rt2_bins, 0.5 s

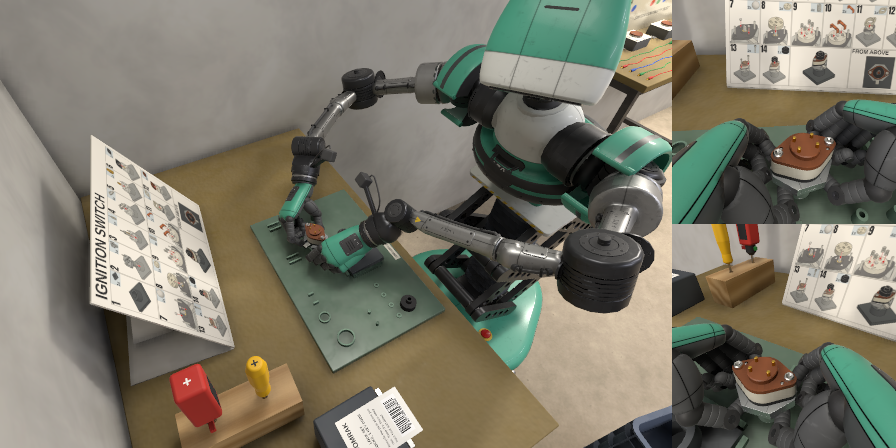R 609 -94 33, -12 61 -78, 98 21 1, 1, tips 18 35 106, 18 58 108, 6 44 74, -10 40 66, -21 39 59. L 603 -64 33, 13 -60 -79, -98 -20 -1, 2, tips 17 -35 106, 18 -59 108, 6 -44 74, -10 -40 66, -21 -39 59. Base. Camera 853 441 745, -33 -58 -74, -87 49 0

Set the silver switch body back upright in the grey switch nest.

0 129 133 128 127 127 94 253 128 128 128 127 128 128 128 128 128 128 128 128 128 128 128 133 133 128 127 125 94 253 129 127 128 128 128 128 128 128 128 128 128 128 128 128 128 128 128 128
